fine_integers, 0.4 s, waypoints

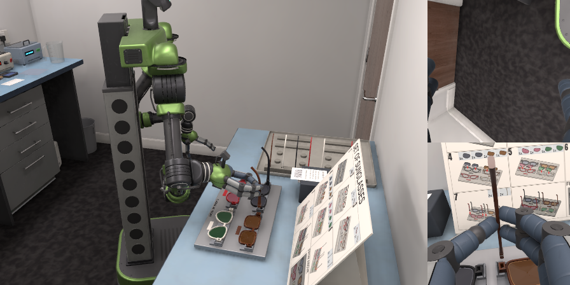R 305 -703 1020, 85 -49 -20, -49 -87 4, 0, tips 0 -9 145, 12 7 146, -12 7 147. L 234 192 671, 51 -16 -84, -82 20 -54, 126, tips 0 75 145, 12 -74 147, -12 -74 147. Base. Camera 52 -1649 1652, 12 89 -44, 99 -14 -2
30494,-70256,102010,21290,-5224,17304,0,0,-893,14520,1151,742,14605,-1151,718,14680,23420,19183,67074,-16865,21684,-6588,12610,0,7518,14543,1151,-7406,14654,-1151,-7406,14654,0,0,0

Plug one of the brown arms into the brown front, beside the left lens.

30566,-70216,99766,21601,-5462,17153,0,0,-6,14107,1151,0,14264,-1151,-19,14371,23429,19169,67067,-16872,21690,-6586,12610,0,7519,14542,1152,-7410,14652,-1151,-7410,14652,-5,-13,-2
